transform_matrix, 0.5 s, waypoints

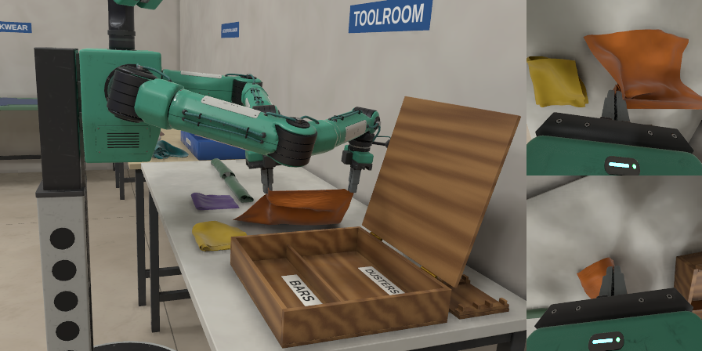R 715 -182 982, -5 7 -100, -3 -100 -7, 2. L 450 -170 988, 11 7 -99, 99 -4 11, 2. Base. Camera 31 -1516 1378, 28 93 -24, 96 -28 4
right matrix: 0.998 -0.034 -0.049 0.715 -0.030 -0.997 0.073 -0.182 -0.051 -0.071 -0.996 0.982; gripper: 0.002
left matrix: 0.033 0.994 0.108 0.450 0.997 -0.041 0.067 -0.170 0.071 0.105 -0.992 0.988; gripper: 0.002
base: 0.000 0.000 0.000

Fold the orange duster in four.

right matrix: 0.998 -0.033 -0.044 0.713 -0.028 -0.992 0.127 -0.208 -0.048 -0.125 -0.991 0.947; gripper: 0.003
left matrix: -0.172 0.982 0.081 0.450 0.982 0.164 0.093 -0.196 0.078 0.095 -0.992 0.947; gripper: 0.000
base: 0.000 0.000 -0.001
